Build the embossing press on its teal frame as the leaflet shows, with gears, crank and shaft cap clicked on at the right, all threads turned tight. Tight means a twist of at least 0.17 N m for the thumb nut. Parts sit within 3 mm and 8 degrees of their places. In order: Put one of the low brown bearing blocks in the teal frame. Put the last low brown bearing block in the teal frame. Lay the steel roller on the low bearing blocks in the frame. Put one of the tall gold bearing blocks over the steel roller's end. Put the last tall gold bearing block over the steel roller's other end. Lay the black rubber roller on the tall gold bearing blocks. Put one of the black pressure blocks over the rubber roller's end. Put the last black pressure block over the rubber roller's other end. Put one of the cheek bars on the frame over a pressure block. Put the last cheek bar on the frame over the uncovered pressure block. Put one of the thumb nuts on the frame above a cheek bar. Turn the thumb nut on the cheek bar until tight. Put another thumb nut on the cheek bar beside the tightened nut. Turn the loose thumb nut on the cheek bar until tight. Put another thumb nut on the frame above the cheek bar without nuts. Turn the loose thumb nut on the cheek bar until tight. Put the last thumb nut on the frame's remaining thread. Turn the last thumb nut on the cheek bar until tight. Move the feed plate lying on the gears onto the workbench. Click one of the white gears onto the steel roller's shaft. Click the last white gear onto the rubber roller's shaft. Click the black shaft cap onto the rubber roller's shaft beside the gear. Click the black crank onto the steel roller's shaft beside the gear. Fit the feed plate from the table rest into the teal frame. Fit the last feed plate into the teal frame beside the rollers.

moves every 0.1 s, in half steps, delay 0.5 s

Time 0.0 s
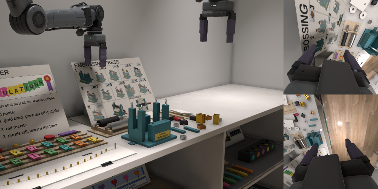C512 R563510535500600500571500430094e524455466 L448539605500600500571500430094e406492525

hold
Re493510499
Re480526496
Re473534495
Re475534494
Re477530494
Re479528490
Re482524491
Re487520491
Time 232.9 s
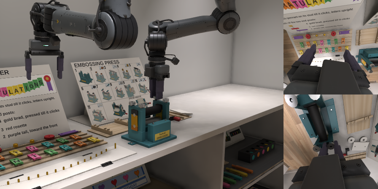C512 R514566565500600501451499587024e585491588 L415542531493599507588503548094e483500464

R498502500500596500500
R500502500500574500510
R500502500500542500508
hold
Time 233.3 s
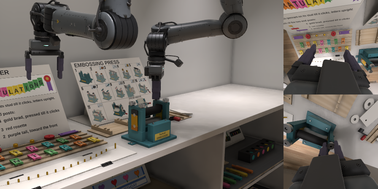C512 R514566565500600500535499594024e589496569 L415542531493599507588503548094e483500464

hold
R500502500500496500500
R500500500500472500500
R500500500500444500500
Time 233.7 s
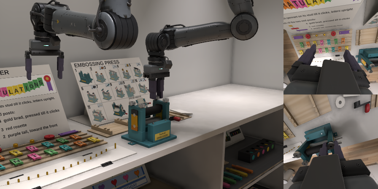C512 R514566565500600500585499553024e594496558 L415542531493599507588503548094e483500464

R498500502500418500500
R500500500498400500500
R500500500498394500500
R500500500500392500500
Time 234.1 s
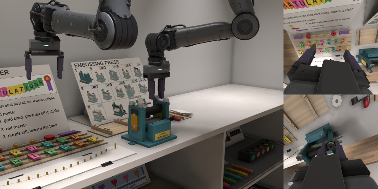C512 R514567565501600500583499555032e593496559 L415542531493599507588503548094e483500464

R500500502500392500500
R500500500498392500500
R500502500498392500500
R502502500500392500500
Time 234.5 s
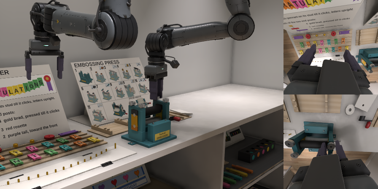C512 R513567565500600500531500595032e590495570 L415542531492599507588503548094e483500464

R500500500500394500500
R500498498500392500500
R500500500500392500500
R500500500498392500500
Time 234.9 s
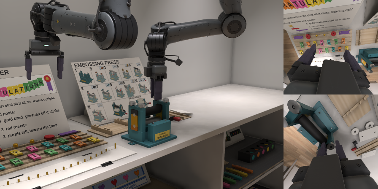C512 R513566565500600500459500591032e587493583 L415542531492599507588503548094e483500464

R500500500498392500500
R498500500500392500500
R500500500500392500500
R500500500500392500500
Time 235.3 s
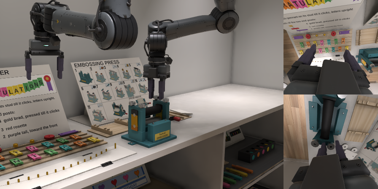C512 R514567565500600501402500520032e581487598 L415542531492599507588503548094e483500464

R500500500500390500500
R500500500500390500500
R500498500500392500500
R500498500500396500500
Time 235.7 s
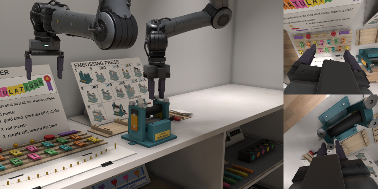C512 R513567565500600500419500441032e575483606 L415542531492599507588503548094e483500464

R500500500498410500500
R500500500498430500500
R500500500500462500500
hold
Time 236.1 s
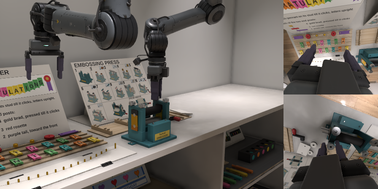C512 R514567565500600500491500400032e570478612 L415542531492599507588503548094e483500464

hold
hold
R500500500500500500486
hold
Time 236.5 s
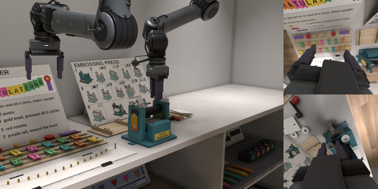C512 R514567565500600500550500413032e566475616 L415542531492599507588503548094e483500464

hold
hold
hold
hold
R500500500500514500493
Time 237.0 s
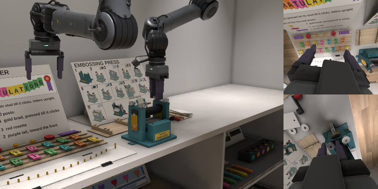C512 R514567565500600500551500414032e566475616 L415542531492599507588503548094e483500464

R500500500500540500504
R500500500500568500500
R500500500500590500500
R500500500500602500500e528524473
R500500500500606500500
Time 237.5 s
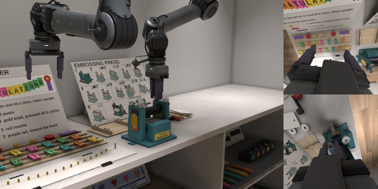C512 R514567565500600500551500414024e566475616 L415542531492599507588503548094e483500464

R500500500500606500500
R500500500500604500500
R500500500500604500500
R500500500500606500500
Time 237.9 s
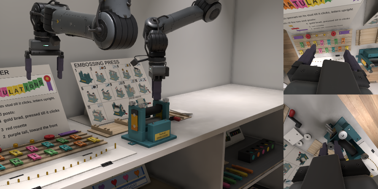C512 R514567565500600500495500400024e571479611 L415542531493599507588503548094e483500464

R500500500500606500500
R500500500500604500500
R500500500500606500500
R500500500500606500500
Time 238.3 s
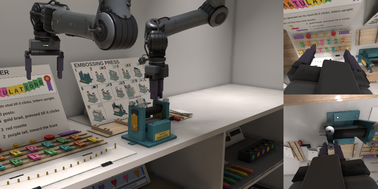C512 R514567565500600500424500435024e576483605 L415542531493599507588503548094e483500464

R500500500500606500500e522520451
R500500500500606500500
R500500500500604500500
R500500500500604500500
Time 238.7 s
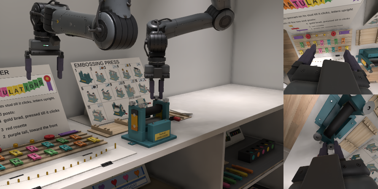C512 R514567565500600500400500501024e580487599 L415542531493599507588503548094e483500464

R500500500500606500500
R500500500500604500500e519518422
R498500500500604500500e526516395
R500500500500606500500e531506394
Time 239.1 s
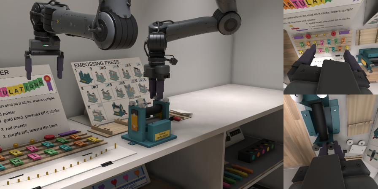C512 R514567565500600500433500574024e585491589 L415542531493599507588503548094e483500464

R500500500500596500500
R500500500500578500500
R500500500500552500510
R500500500500522500507
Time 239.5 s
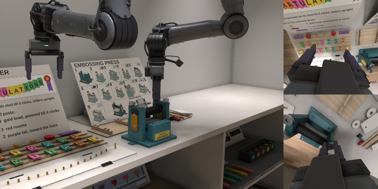C512 R513567565500600500517500599024e591496568 L415542531493599507588503548094e483500464

hold
hold
hold
hold
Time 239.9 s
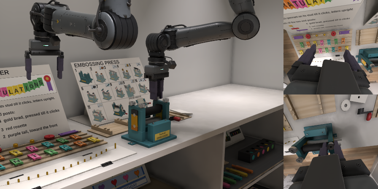C512 R514567565500600500574500567024e595495558 L415542531493599507588503548094e483500464

R498500500500484500500
R500500500500458500500
R500500500500430500500
R500500500500408500500
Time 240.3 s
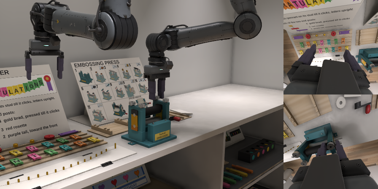C512 R514567565500600500578500563033e595495557 L415542531493599507588503548094e483500464

R500500500500396500500
R500500500500392498500
R500500500500392498500
R500502500498392500500
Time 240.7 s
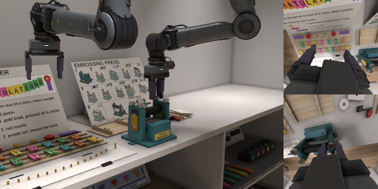C512 R514567565500600500562500579031e594495561 L415542531492599507588503548094e483500464

R502502500498392500500
R500500500500392498500
R498500500500392500500
R500500500498392500500
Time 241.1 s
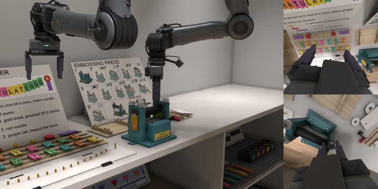C512 R513567565500600501486499599031e589495575 L415542531492599507588503548094e483500464

R502500500500392500500
R498500500500394500500e481484537
R500500500500392500500
R500500500498392500500
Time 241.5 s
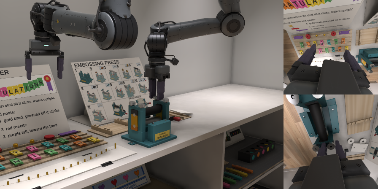C512 R513567565500600501417500555031e584490590 L415542531492599507588503548094e483500464

R500498500500392500500
R500500500500392500500
R500500500500392500500
R500500502500392500500
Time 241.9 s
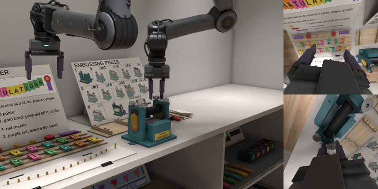C512 R513567565500600500403500475031e580486600 L415542531492599507588503548094e483500464

R500500500500390500500
R500500498498390500500
R500498500500402500500
R500498500500420500500
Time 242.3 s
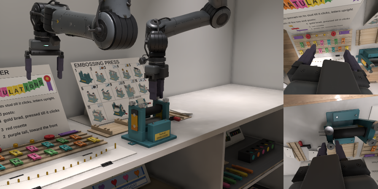C512 R514567565500600500454500411031e574482607 L415542531492599507588503548094e483500464

R500500500500446500500e491494506
R500500500500476500500
hold
hold
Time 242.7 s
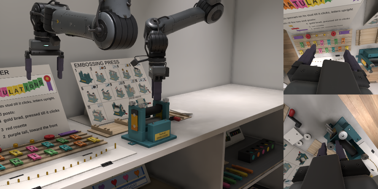C512 R514567565500600500535500406031e569477613 L415542531492599507588503548094e483500464

hold
R500500500500502500487
hold
hold
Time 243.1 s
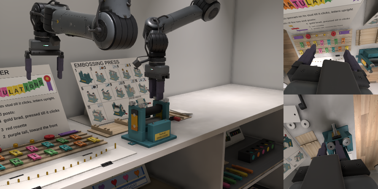C512 R514567565500600500564500423031e567476614 L415542531493599507588503548094e483500464

hold
hold
hold
R500500500500514500493
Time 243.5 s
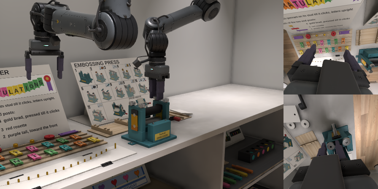C512 R514567565500600500563500422026e568476614 L415542531492599507588503548094e483500464

R500500500500542500504
R498500500500570500500
R498500500500594500500
R498500500500606500500
R498500500500608500500
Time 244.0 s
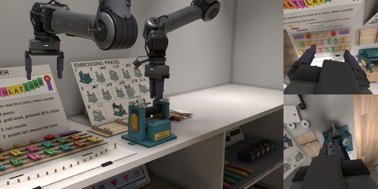C512 R514567565500600500559500420024e568476614 L415542531492599507588503548094e483500464

R498500500500608500500
R498500500500610500500
R498500500500610502500
R500500500500610502500
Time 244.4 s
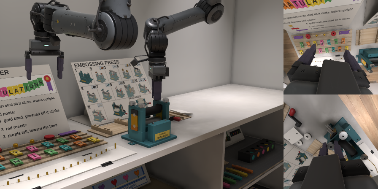C512 R514567565500600500496500400024e572480610 L415542531493599507588503548094e483500464

R500500500500610500500
R500500500500608500500e525522456
R500500500500608500500
R500500500500610500500
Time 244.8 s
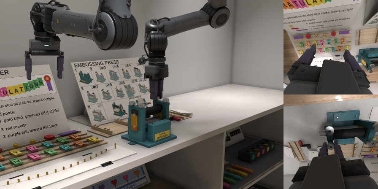C512 R514567565500600500423500436024e577484603 L415542531493599507588503548094e483500464

R500500500500610500500
R500500500500608500500
R500500500500608500500e523518433
R500500500500610500500
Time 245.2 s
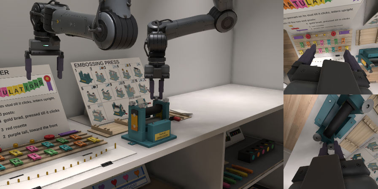C512 R514567565500600500401500515024e582489594 L415542531493599507588503548094e483500464

R498500500500610500500e525518411
R498500500500608500500e531514390
R500500500500608500500
R500500500500608500500
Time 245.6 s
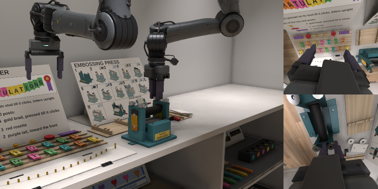C512 R513567565500600500446500584024e587493581 L415542531493599507588503548094e483500464

R500500500500598500500
R500500500500582500500
R500500500500554500510
R500500500500522500507
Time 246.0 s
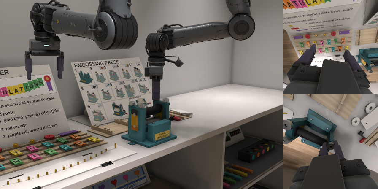C512 R513567565500600500528500596024e593496561 L415542531493599507588503548094e483500464

R500500500500504500500
hold
hold
hold
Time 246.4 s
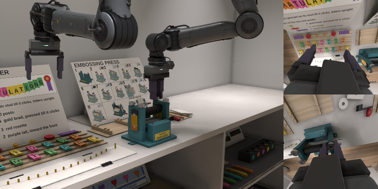C512 R514567565500600500578500562024e597494554 L415542531493599507588503548094e483500464

R498500500500484500500
R498500500500458500500
R500500500500430500500
R500500500500406500500
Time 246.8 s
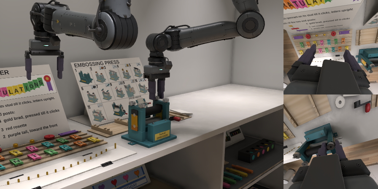C512 R514567565500600500580500561031e597494554 L415542531492599507588503548094e483500464

R500500500500396500500e476506540
R500500500498392500500e476506538
R500500500498392500500
R498502498500392500500
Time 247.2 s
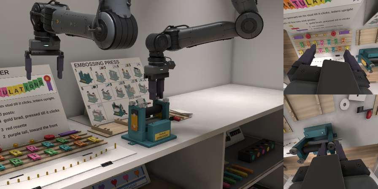C512 R514567565500600500557500582031e596495557 L415542531492599507588503548094e483500464

R500502502500394498500
R502500502500394498500
R500500498498392500500
R502500500498392500500
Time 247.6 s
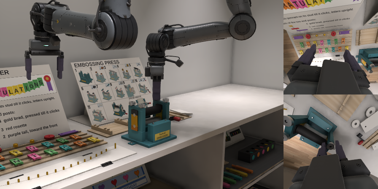C512 R513567565500600500478500598031e591495567 L415542531492599507588503548094e483500464

R500500500500392500500
R498500498500392500500
R500500500498392500500
R500500502498392500500
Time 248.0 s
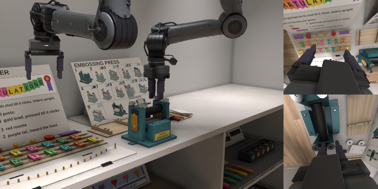C512 R514567565500600500413500549031e586493584 L415542531492599507588503548094e483500464

R500500500500392500500
R500500498500392500500
R500500500500392500500
R500500502500392500500
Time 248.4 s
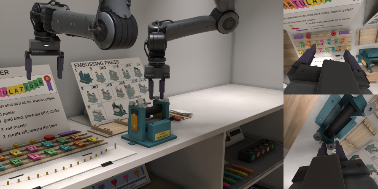C512 R514567565500600500405500468031e581488596 L415542531492599507588503548094e483500464

R500500500498392500500
R500500498498392500500e479482524
R500500500500402500500
R500500500500418500500
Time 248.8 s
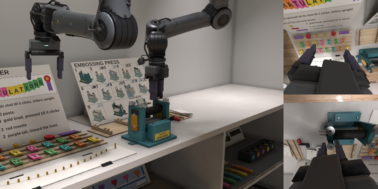C512 R514567565500600501461501408031e576483605 L415542531492599507588503548094e483500464

R498498500500446500500
R500498500498476500500
hold
hold
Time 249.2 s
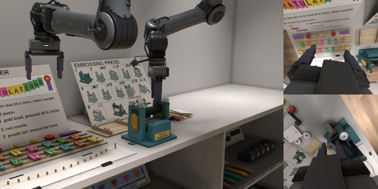C512 R514567565500600500539500408031e571479611 L415542531492599507588503548094e483500464

hold
R500500500500502500487
hold
hold
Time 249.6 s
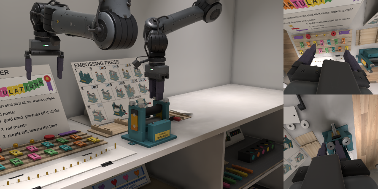C512 R514567565500600500561500421031e569477613 L415542531492599507588503548094e483500464

hold
hold
hold
R500500500500514500493
R500500500500542500504
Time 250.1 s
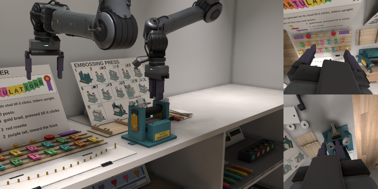C512 R514567565500600500561500420025e569478613 L415542531492599507588503548094e483500464

R500500500500570500500
R500500500500592500500
R500500500500606500500
R500502500500610500500e525524464
